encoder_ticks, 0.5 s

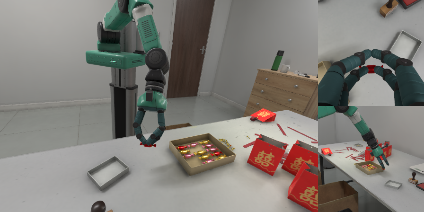R joints -53 67 73 129 -23 -8, 544 508 112, 49 14 -86, 26 -96 0, 0, tips 18 -5 146, 18 7 146, -18 13 148, -18 -13 147. Torso joints 826. Camera 907 662 393, -87 -31 -39, -36 93 8
1448,2808,2877,3511,1783,1962,0,18,-5,146,18,7,146,-18,13,148,-18,-13,147,826

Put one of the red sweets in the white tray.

1541,2872,2772,3537,1687,2040,0,18,-3,145,18,4,145,-18,4,145,-18,-6,145,826
